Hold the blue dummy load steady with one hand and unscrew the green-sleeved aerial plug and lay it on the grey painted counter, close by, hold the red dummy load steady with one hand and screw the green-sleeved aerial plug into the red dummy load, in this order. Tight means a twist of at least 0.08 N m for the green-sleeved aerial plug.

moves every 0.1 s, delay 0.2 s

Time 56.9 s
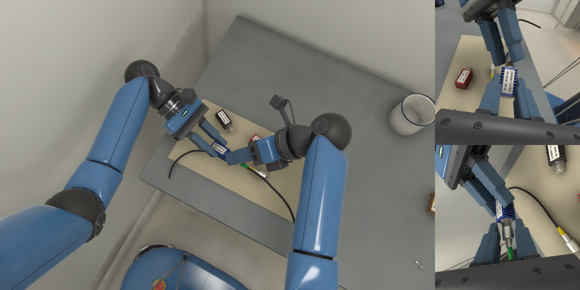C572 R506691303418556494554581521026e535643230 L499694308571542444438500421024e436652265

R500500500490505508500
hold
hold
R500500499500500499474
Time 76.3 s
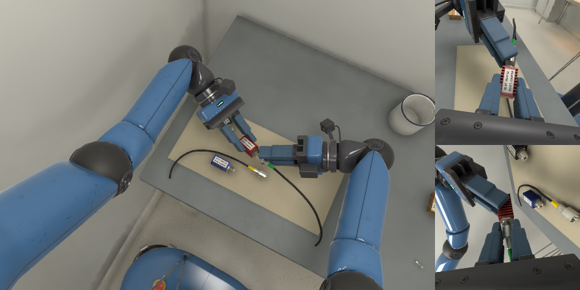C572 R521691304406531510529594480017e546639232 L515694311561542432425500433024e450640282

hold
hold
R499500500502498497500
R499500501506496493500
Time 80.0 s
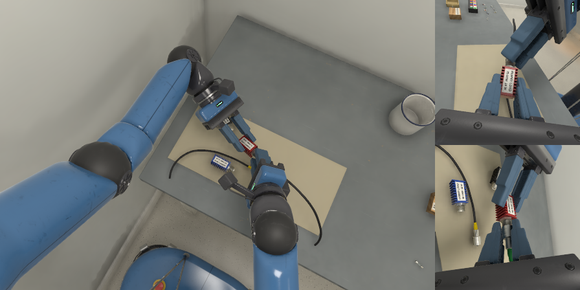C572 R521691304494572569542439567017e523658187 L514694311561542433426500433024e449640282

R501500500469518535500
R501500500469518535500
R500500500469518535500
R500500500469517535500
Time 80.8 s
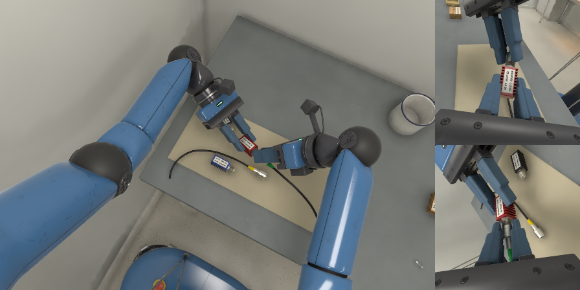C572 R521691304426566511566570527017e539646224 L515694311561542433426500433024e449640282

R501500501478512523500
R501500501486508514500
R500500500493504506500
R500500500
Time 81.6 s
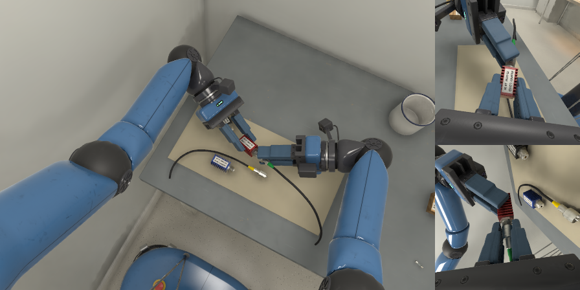C572 R521691304405531509529594480017e546638233 L515694311561542432426500433024e449640282

hold
hold
R499501500502499498500
R499501500506496493500
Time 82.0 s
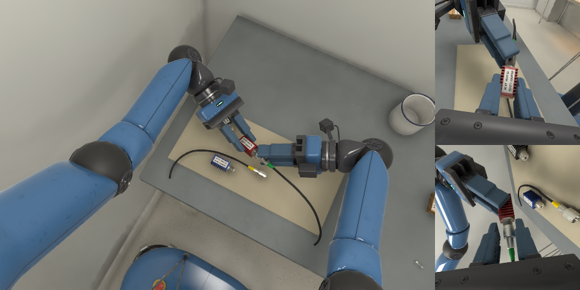C572 R521691304406532510529594480027e546639232 L515694311560542432425500433024e449640282

R499500499513493485500
R499500499521489476500
R499500499527485470500
R499499499530483466500
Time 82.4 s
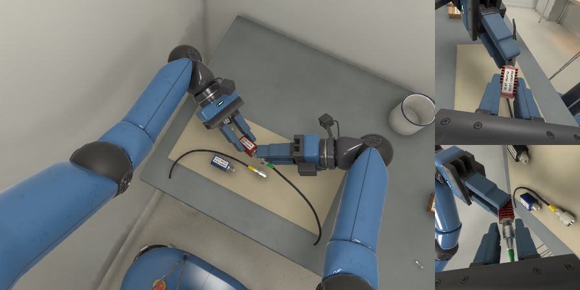C572 R521691304411545509545589496026e542643227 L515694311560542432425500433024e449640282

R499499499531483465500
R500499500531483465500
R500500500531483465500
R500500500531483465500
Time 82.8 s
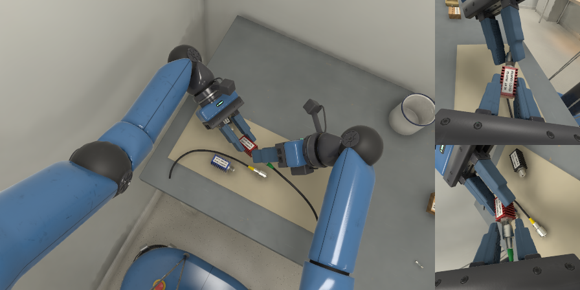C572 R521691304446582522578538550026e532652215 L514694311560542432425500433024e449640282

R500499500531483465500
R500499500531483465500
R500500500531483465500
R500500500531483465500
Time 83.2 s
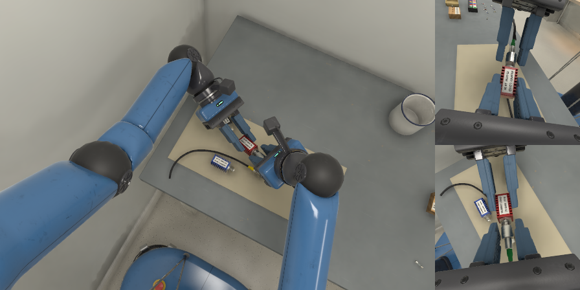C572 R521691304479585548567477570026e524657195 L515694311560542432425500433024e449640282

R500500499531483466500
R500501499530484467500
R499501499526486472500
R499501500519490480500
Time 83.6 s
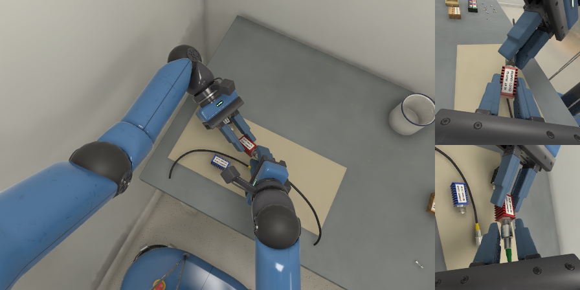C572 R521691304501559581521421558026e523658175 L515694311560542432425500433024e449640282

R500501500511494488500
R500501500505497495500
hold
hold
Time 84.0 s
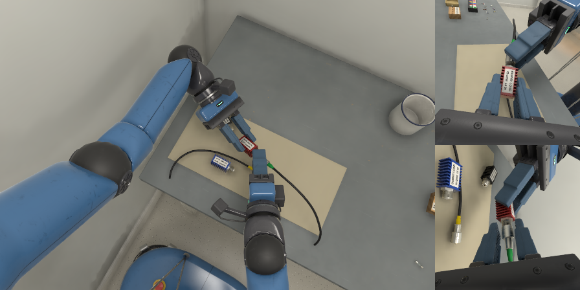C572 R520691304502537593490408537026e523658170 L515694311560542432425500433024e449640282

hold
R500500500500500500474
hold
hold
hold
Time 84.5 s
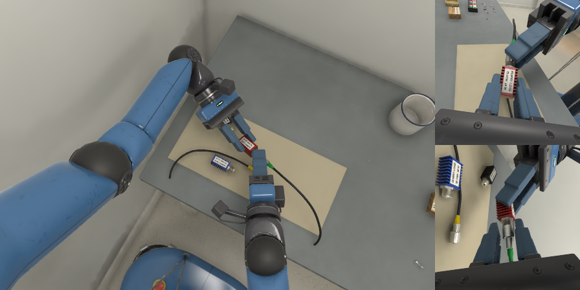C572 R520691304502537593490407537026e523658170 L515694311560542432425500433024e449640282

hold
hold
R500499500498502503500
R500499500493504508500
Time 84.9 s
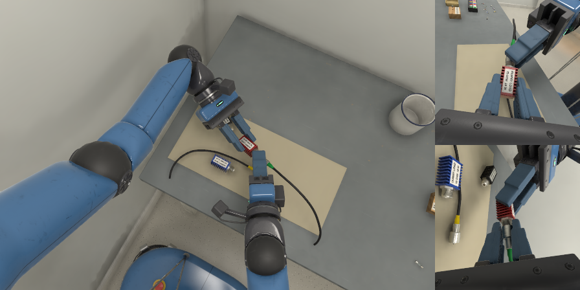C572 R520691304502536593490407536017e523658170 L515694311560542432425500433024e449640282

R501499500486508515500
R501500501479512524500
R500501501473515531500
R500501501471517534500
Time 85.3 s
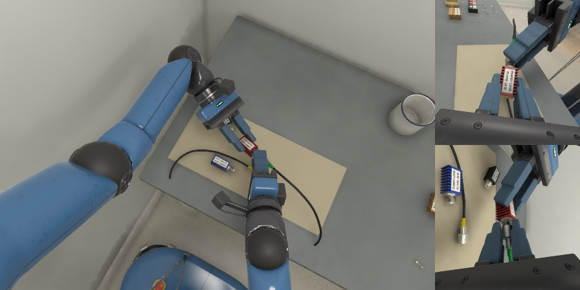C572 R521691304500560580522422558017e523658175 L515694311561542433426500433024e449640282

R500500500470518535500 L500500500
R501500500469518535500
R501500500468518535500
R501500500468518536500
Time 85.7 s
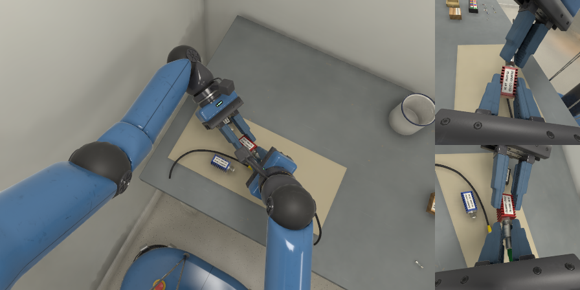C572 R520691304481583552563470571017e524657195 L514694311561542433426500433024e449640282

R500500500469518535500 L500500499500501501500
R500499500469518534500
R500499500469518534500
R501499501469517535500 L500499500
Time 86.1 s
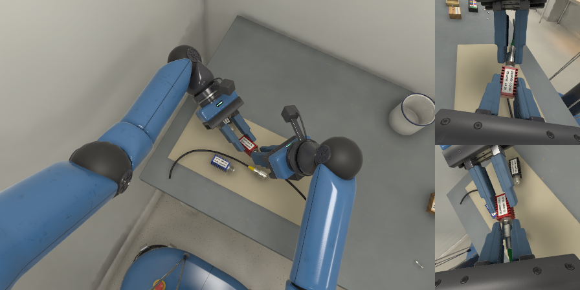C572 R520691304444581520577541549017e532651215 L515694311560542432425500433024e449640282

R501499501469517534500
R500499500470517532500
R500499500475514527500
R501499500483510518500
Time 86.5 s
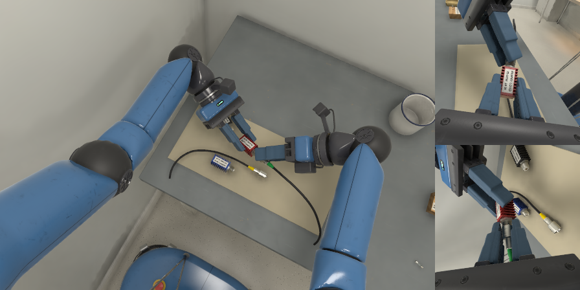C572 R521691304412547508548588501017e542643228 L515694311560542432425500434024e450640282

R500500500490506510500
R500500500
R500500500499501500500
hold
